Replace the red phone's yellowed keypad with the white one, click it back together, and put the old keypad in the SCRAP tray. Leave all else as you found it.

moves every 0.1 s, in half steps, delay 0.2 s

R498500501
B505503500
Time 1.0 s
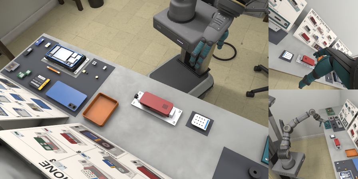C556 R541602344500600500421500439081t513490603i518589604m503590605e579582434

B515510500
B528519500
B536524500
R497500497 B534523500
B523515500
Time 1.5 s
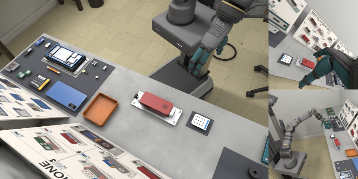C556 R537602331500600500421500439081t513490603i518589604m503590605e575582423

hold
hold
hold
hold
hold
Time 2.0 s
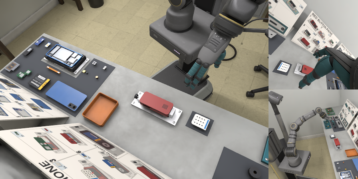C556 R536602328500600500421500439081t513490603i518589604m503590605e573582417

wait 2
R490510502500496500500t500505501i500495501m500495500
R480524503500490500500t500510501i500490501m500489500
R462550508500486500500t500508501i500489501m500488500
R444572510500484500500t500505500i500495500m500495500
R428594514500482500500t500504500i500497500m500496500
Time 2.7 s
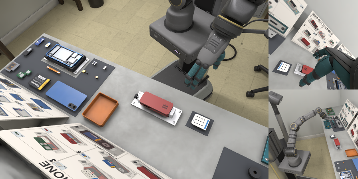C556 R534604327500600500422500437073t513496605i518581606m503582605e574581418

R416606516500480500500t500511501i500494501m500497500
R410608517499478498500t500502500i500499500m500498500
R410606517500476500500t500511500i500493500m500496500
R414594515500476500500t500497499i500502499m500501500
R422582514500476500500m500501500
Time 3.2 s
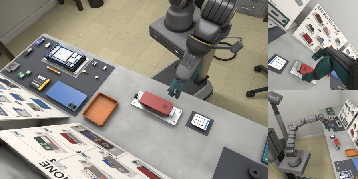C556 R521621329500600500431500428058t513505605i518575606m503576605e572579420

R432564513498478501500
R442550511498480501500
R457536510498482501500t500499500
R469524508500484500500
R481512505
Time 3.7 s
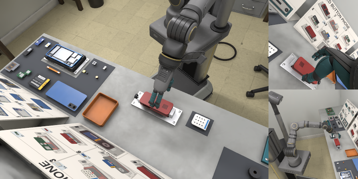C556 R508635331500600500442500418061t513503604i518576605m503577605e564575418

R488506502
hold
hold
hold
hold
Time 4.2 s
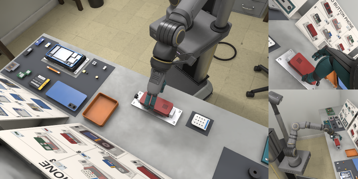C556 R505638332500600500447500415062t513502604i518576605m503577605e561574418

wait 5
R497498503
hold
hold
hold
hold
R491504505t500504500i500498500m500499500
R483510511t501514500i500491500m500496500
R473524519499498498500t500504500i500497500m500499500
R466534523t500498500i500501500m500498500
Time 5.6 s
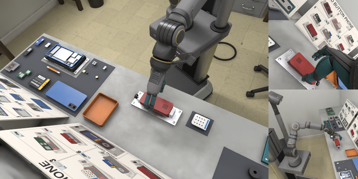C556 R504638332500600500447500415059t513504604i518575605m503576605e560574418

R468540523i500503500
R477538517
R485532510
R491524505
hold
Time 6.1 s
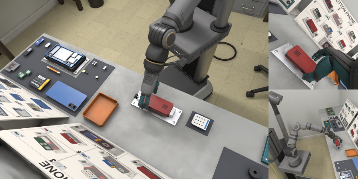C556 R499645336501600500448500415056t513505604i518573605m503574605e557573417

hold
hold
hold
Rt500504500i500497500m500497500
Rt500506500i500495500m500495500
Ri500495500m500495500
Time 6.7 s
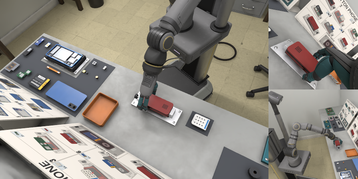C556 R499647336501600500448500415056t513505604i518573605m503574605e556573417

Rt500505500i500495500m500495500
Rt500505500i500495500m500495500
Rt501515498i500490499m500495499
Rt502530492i499481496m500490497
Rt504541485i499473493m500486496
Ri499475493
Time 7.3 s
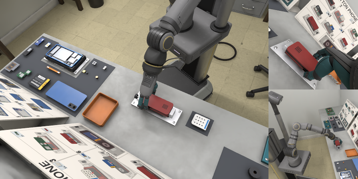C556 R499646336501600500448500415043t513512604i518567605m504568605e556573417

Rt503532489i500478494m500487497
Rt502525493i500483496m500490498
Rt501517496i500488498m500493499
Rt501510499i500493500m500496500
Rt500507499i500495500m500497500
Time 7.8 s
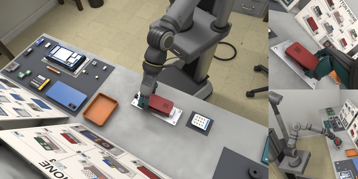C556 R499646336500600500448500415036t513516604i517564605m503565605e556573417

Rt500505500i500496500m500498500
Rt500503500i500497500m500499500
Rt500502500i500499500
R499502503t500501500i500501500m500501500
Rt500499500i500501500m500502500
R499500503t500498500i500502500m500503500
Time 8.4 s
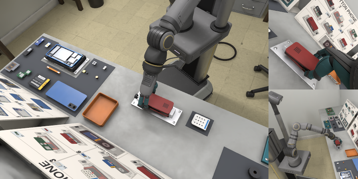C556 R499646336500600499448500415039t512514605i517565605m504565605e556573417

R498498501t500497500i500502500m500503500
R498494501t500494500i500505500m500505501
R505490496t500488499i500511499m500512500
R514486492t500489500i500512500m500512500
R521486488t500493500i500506500m500507500
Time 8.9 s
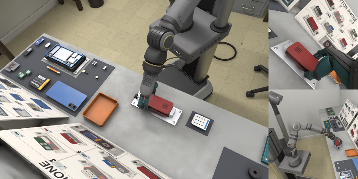C556 R499646336500600500448500415048t512509605i518570605m504570605e556573417

R521486488m500501500
R514490491
hold
Rm500499500
R500498500
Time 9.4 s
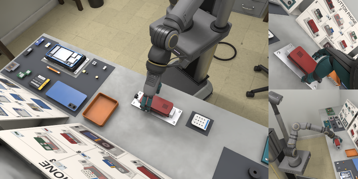C556 R502643334501600500448500415066t512500605i518578605m504579605e559573417

hold
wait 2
R501500497t501505500i500495500m500495500
R503502497500498500500
Ri500495500m500495500
Rt500505500i500495500m500495500
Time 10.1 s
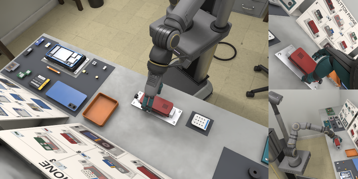C556 R503643333501600500448500415059t513503605i517575605m504574605e559574417

Rt500505500i500495500m500495500
Ri500495500m500495500
Rt500504500i500495500m500495500
Rt500504500i500495500m500495500
Rt499500500i501500500m499500500
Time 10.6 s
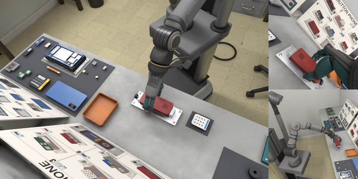C556 R503643333500600500449500414047t513509605i517568605m504568605e559574417

Rt500504500i500498500m500499500
Rt500509499i500495499m500498499
Rt501512499i500493499m500496499
R498496501m500496499
R498494501t501511499i500492499m500495499
R498490501
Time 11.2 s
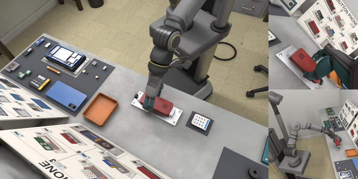C556 R503643333500600500449500414044t513511604i518567605m503567605e559574417

R498486501
R498482501t500511499
R498476501
R498474501
R498474501
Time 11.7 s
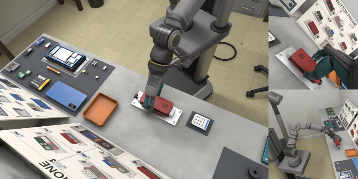C556 R503642333500600500449500414044t513510605i518567605m503567605e559573418

R498480501
R498486501
hold
hold
hold
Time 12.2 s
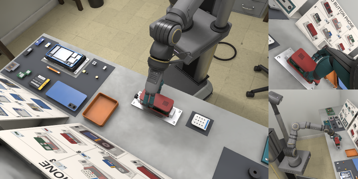C556 R503638333500600500449500414044t513510605i518566605m503567605e559573418

hold
R489498493
R474500482
R451504461
R429510443
R416522431
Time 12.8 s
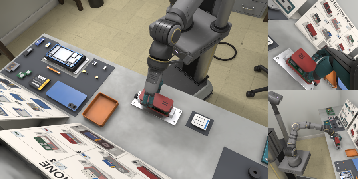C556 R501638331500600500449500414044t513510605i518566605m503567605e558574416

R414534430
R424548441
R441558456498502501500
R462558472
R479552484
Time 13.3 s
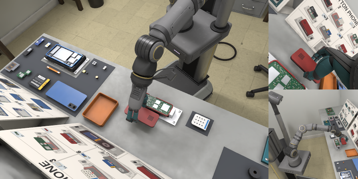C556 R487644319500600501449501414044t513510605i518566605m503567605e546586403

R489540493
R496528500t501509500i499494500m500497500
Rt500503500i500498500m500499500
Rt500499500i500501500m500501500
R498502501t500499500i500501500m500501500
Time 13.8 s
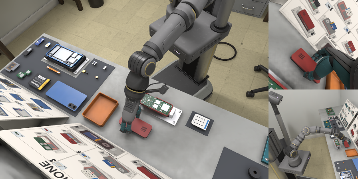C556 R484651317500600500448500415044t513510605i518567605m503567605e544590400

Rt500498500i500502500m500502500
R498500501t500498500i500503500m500503500
Rt500496500i500504500m500504500
Rt500497500
Rt500499500i500502500m500502500
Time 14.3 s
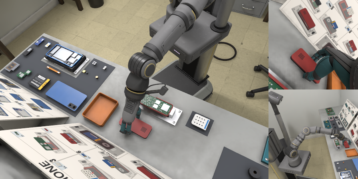C556 R484652317500600500448500415050t513507605i518570605m503570605e544590400

hold
Ri500501500m500501500
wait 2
R499488503i500499500
R499472503t500504500i500497500m500498500
R505446509t500501500i500498500
R513426518t500501500m500499500
R534420540t500505500i500496500m500497500
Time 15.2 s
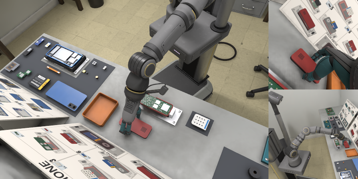C556 R484650317500600500448500415052t513507605i518571605m503572605e544589401

R554428563t500500499i500499500m500499500
R568452579t500504500i500497500m500498500
R571476582t500499500i500501500m501500500
R562502575m501500500
R550520560m500501500
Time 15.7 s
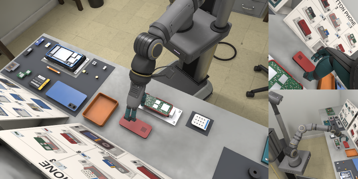C556 R493637327500600499448499415046t513510605i518568605m503570605e553577411

R533526541
R518526525m499500500
hold
hold
hold
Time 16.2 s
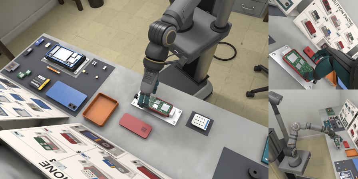C556 R500641335500600500448499415048t513509605i518569605m503570605e558573418

hold
R498500501
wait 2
Rt500498500i499503500m500496499
Rt500492501i498509501m501484491
Rt500487500i496516500m501469473
Rt500487499i496515498m502472466
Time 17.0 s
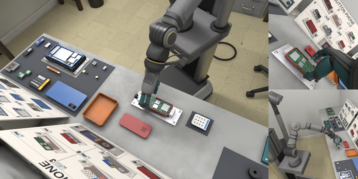C556 R500642335500600500448500415049t513508605i517571605m503567605e558573418

Rt500489498i497508498m501485468
Rt500492498i498504498
Rm500499492
Ri500504499
Rt500505501i500498500m500500499
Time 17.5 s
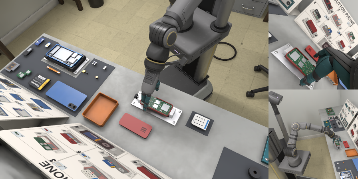C556 R500642335500600500448500415057t513491603i513585605m505537564e558573418

R498500501t500510499i500492497
R498502501t500514493i500487491
R498504501t500514487i500487486
R498506501t501510493i500495496
R498506501t500508498i501494499m500500498
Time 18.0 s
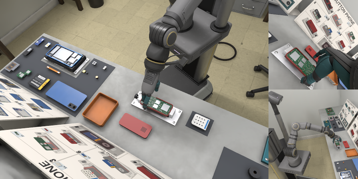C556 R500642335500600500448500415040t513503600i513574600m505537562e558573418

R498506501t499500498i500499497m501500500
Rt499500500i500498499m500499500
R498504501t500506499i500493499m500500498
R498506501t500499498i500501498m500500501
Rt501500500i500500499m500500501
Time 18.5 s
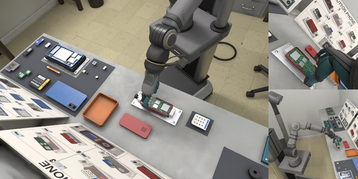C556 R500643335500600500448500415030t512510594i513568594m505536562e558573417

R498506501t500495499i500504498
R498506501t500499498
R499512503
R499520503i500501499
R499522503t500500499
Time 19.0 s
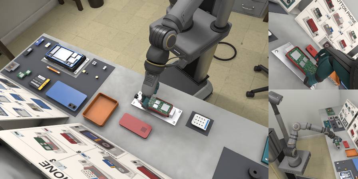C556 R500644335500600500448500415030t513510592i513568592m505536562e558574417

R498522501
hold
hold
hold
Rt500502500i500498500
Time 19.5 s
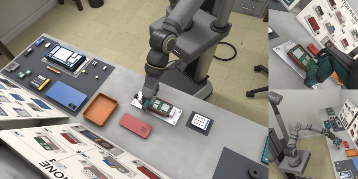C556 R500648335500600500448500415030t513510591i513569591m505536562e558574416

Rt500505500i500495500
hold
Rt501505500i501495500
Ri501495500
Rt500498500i500499500
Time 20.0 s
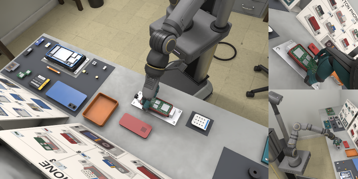C556 R500648335500600500448500415023t513514591i514564591m505536562e558574416

Rt500502499i500496499m500500499
Rm500500498
Rt500504499
Rt500505499i501495499m500500498
Ri501494499m500500498
R498498501t500506498i501493498m500500498
Rt500507498m500500498
hold
Rt500508498i501491497m500500498
hold
Rt501509498i502490497
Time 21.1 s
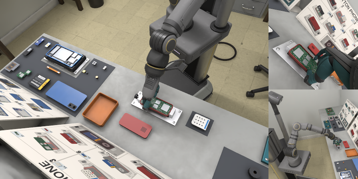C556 R500648335500600500448500415023t513514591i513563591m505536557e558574416

Rt501510498i502489497m500501499
hold
Rt500512497i501488496
hold
R498496501t501513496i502487495m500500499
hold
R498492501t501514496i503486495m500500498
R499490503
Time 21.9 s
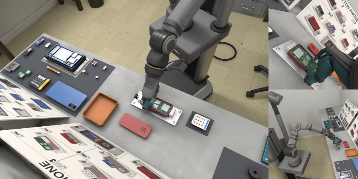C556 R500648335500600500448500415024t514514591i514563592m505537556e558574416

R499484503t500516495i502485494
R501478502
R498472501i502484493m500500499
R498472501
R496474501
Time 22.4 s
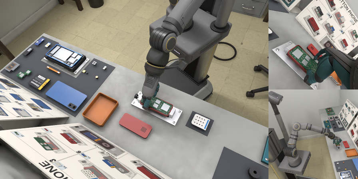C556 R500645335500600500448500415024t514514591i514563592m505537554e558574417

R498482501
hold
hold
hold
hold
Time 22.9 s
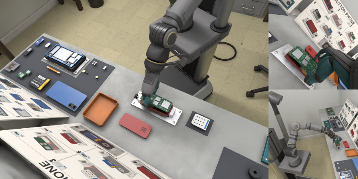C556 R500642335500600500448500415024t513514591i514563592m505537553e558573417

R501492491
R504486477
R510484447
R516488417t502517494
R522496387
R525506373
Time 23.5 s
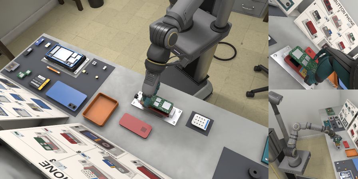C556 R501640331500600500448500415024t513514591i514563592m505537553e559576414

R527524374
R527542389
R520560416
R513568444
R507564467
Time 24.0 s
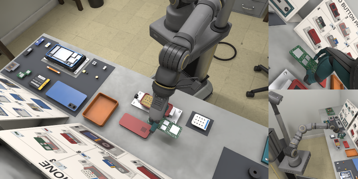C556 R506643309500600501448501415024t515514591i514563592m505537553e554593400

R504554483
R501540491
R499528498t500513496i502487495
R498516501t500504499i500495499
Rt500499500i500501500
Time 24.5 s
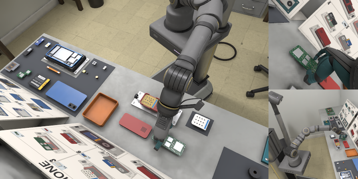C556 R508654303500600500448500415024t515514591i514563592m505537553e553599397

Rt500498500
R498500501t500498500i500503500
R498500501t498496500i499505500m500500502
Ri499505500m500500505
Rm500499506
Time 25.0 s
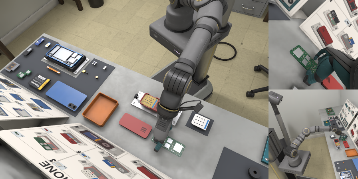C556 R508655303500600500448500415026t514512591i514565592m505537553e553599397

Rm500499506
Rt500500499m500500504
Rm500500503
hold
hold
